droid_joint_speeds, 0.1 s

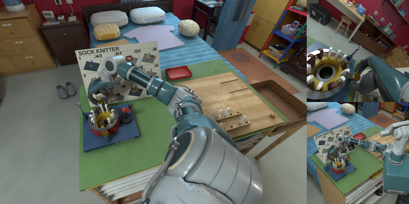R joints 27 52 -12 80 75 -71 -38, 566 -380 97, 0 0 -100, 81 59 0, 29, tips 16 25 124, 24 69 125, 7 68 125, -10 41 59, -22 41 53. Torso joints 708. Base. Head -60 48. Camera 92 -74 648, 34 -58 -74, -87 -50 0

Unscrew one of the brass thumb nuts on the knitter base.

[-0.42, -0.34, 0.42, 0.70, -1.73, -0.13, 2.38, 0.68, -0.013, 0.010, 0.001, 0.000, 0.000, 0.000, 0.000, 0.000, 0.000, 0.000, 0.000, 0.000, 0.008, -0.013, 0.036, -0.001, 0.000, 0.000, 0.00, 0.00, 0.00]
